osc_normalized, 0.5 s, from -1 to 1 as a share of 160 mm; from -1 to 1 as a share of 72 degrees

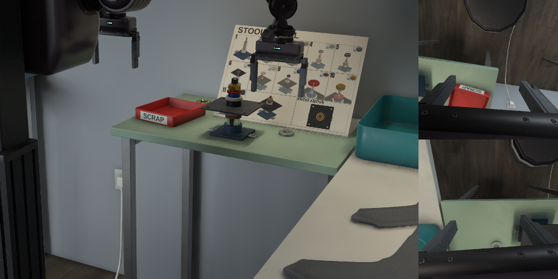R 376 -483 179, 0 0 -100, 0 100 0, 110. L 374 -28 205, 0 0 -100, 0 100 0, 110. Base. Camera -1130 -874 560, 89 33 -32, 36 -93 3

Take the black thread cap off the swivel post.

[0.001, -0.012, -0.006, 0.000, 0.000, 0.000, -1.00, 0.001, -0.012, -0.003, 0.000, 0.000, 0.000, -1.00, 0.039, -0.481, -0.010]
